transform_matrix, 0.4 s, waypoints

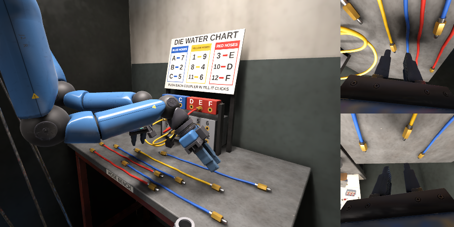R 504 -396 112, 34 -59 -73, 86 51 -1, 30. L 447 -22 82, 14 47 -87, -98 17 -6, 30. Base. Camera 82 -714 384, 60 76 -22, 79 -62 1
right matrix: -0.376 0.862 0.339 0.504 0.625 0.506 -0.594 -0.396 -0.684 -0.011 -0.730 0.112; gripper: 0.030
left matrix: -0.122 -0.983 0.141 0.447 -0.865 0.175 0.471 -0.022 -0.487 -0.065 -0.871 0.082; gripper: 0.030
base: 0.000 0.000 0.000

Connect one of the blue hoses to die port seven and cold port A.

right matrix: -0.120 0.985 0.121 0.438 0.696 0.171 -0.698 -0.459 -0.708 0.000 -0.706 0.050
left matrix: 0.147 -0.984 -0.098 0.373 -0.837 -0.177 0.518 -0.060 -0.527 0.006 -0.850 0.050
